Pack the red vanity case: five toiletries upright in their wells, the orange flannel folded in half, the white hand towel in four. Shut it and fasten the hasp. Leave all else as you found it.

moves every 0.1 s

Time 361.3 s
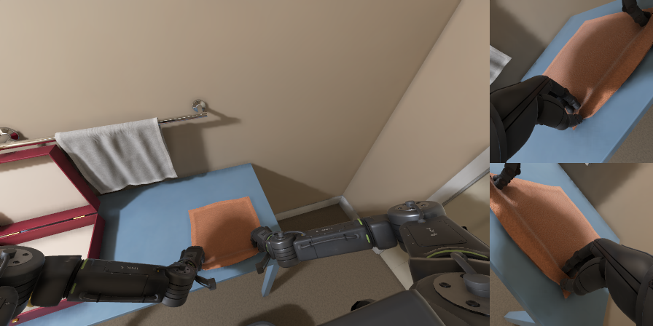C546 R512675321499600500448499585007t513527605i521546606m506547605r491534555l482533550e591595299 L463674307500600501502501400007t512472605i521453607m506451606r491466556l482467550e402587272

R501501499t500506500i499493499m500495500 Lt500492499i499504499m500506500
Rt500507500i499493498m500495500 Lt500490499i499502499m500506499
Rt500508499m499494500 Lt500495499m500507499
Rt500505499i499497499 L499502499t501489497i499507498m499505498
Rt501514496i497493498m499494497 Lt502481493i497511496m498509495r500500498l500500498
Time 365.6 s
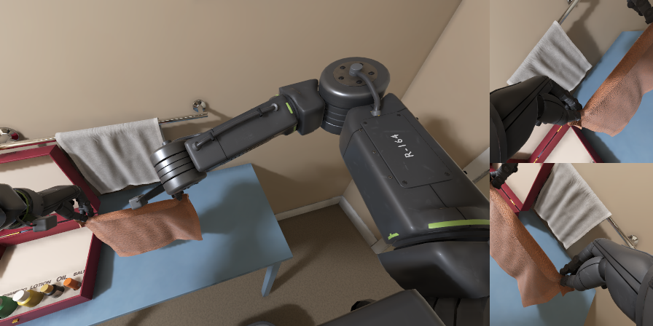C546 R459600324499600500447500585000t513529606i522539605m503540605r492536547l482535543e543537326 L410599309500600500503500400000t512466605i522456606m503456605r491464547l482465542e372545221

L500499498500499500500
hold
hold
hold
hold
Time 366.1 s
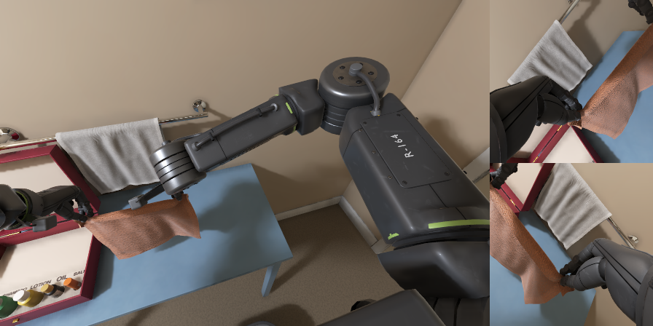C546 R459599324499600500447500585000t513529606i522540605m503540605r492536547l482535543e543537326 L410599309500600500504500400000t512466605i522456606m503456605r491464547l482465542e372546221

hold
hold
B500501500
B501506500
B502513500
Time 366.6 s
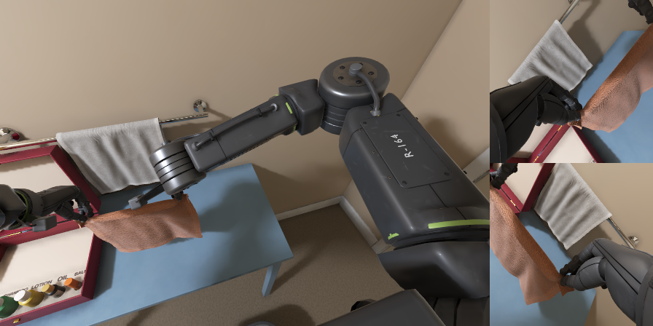C546 R458599324499600500447500585000t513529606i522540605m503540605r492536547l482535543e542537326 L409599309500600500504500400000t512466605i522456606m503456605r491464547l482465542e372546221

B503522501
B504531501
B506539501
B507546501
B507552501
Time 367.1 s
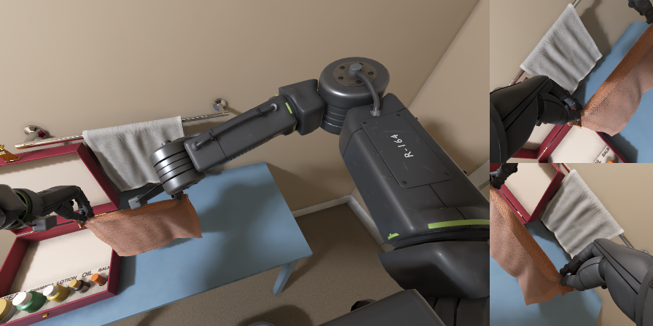C546 R458599324499600500447500585000t513529606i522540605m503540605r492536547l482535543e545537326 L409599309500600500504500400000t512466605i522456606m503456605r491464547l482465542e374546221

B508556501
B509560502
B509562502
B509564502
B509564501
